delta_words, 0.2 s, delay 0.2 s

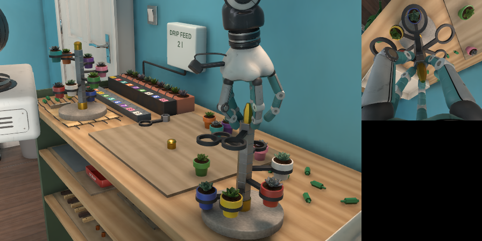R 141 270 802, 13 99 8, 82 -15 55, 57, tips 0 -37 147, 23 -5 152, 21 30 146, -21 30 147, -21 -5 152. Camera 504, 0 33 94, 100 0 0

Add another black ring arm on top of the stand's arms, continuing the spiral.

R up 3 open 7t500497500i501498496m502502500r498502500l496498496
